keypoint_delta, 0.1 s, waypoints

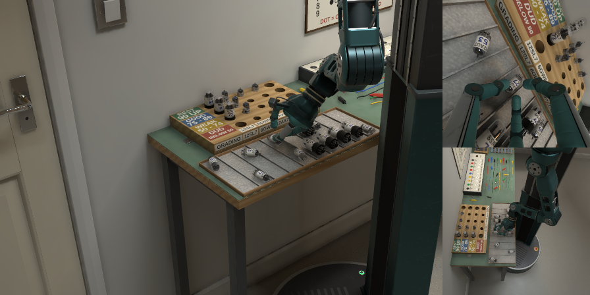R 127 811 1501, -46 76 45, 41 -26 87, 28, tips 0 -22 152, 19 11 152, -19 11 152. Base. Camera 859, -2 49 87, 100 4 0

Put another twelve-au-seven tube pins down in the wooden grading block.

R494518507498500495501498503t500499500i501500500m499500500 B500500500
